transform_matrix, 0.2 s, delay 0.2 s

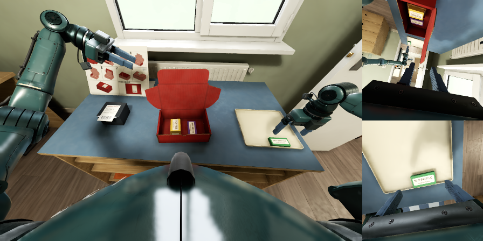R 408 -477 95, 1 0 -100, -5 -100 0, 109. L 559 186 332, 2 -87 -50, 100 3 -1, 40. Base. Head 0 50. Camera 106 0 533, 64 0 -77, 0 -100 0
right matrix: 0.999 -0.049 0.007 0.408 -0.049 -0.999 0.000 -0.477 0.007 -0.001 -1.000 0.095; gripper: 0.109
left matrix: -0.025 0.999 0.025 0.559 0.500 0.034 -0.865 0.186 -0.866 -0.009 -0.501 0.332; gripper: 0.040
base: 0.000 0.000 0.000
head: -0.001 0.871

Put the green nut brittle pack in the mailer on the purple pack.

right matrix: 0.998 -0.055 0.004 0.407 -0.055 -0.998 0.001 -0.480 0.004 -0.001 -1.000 0.027
head: -0.003 0.871
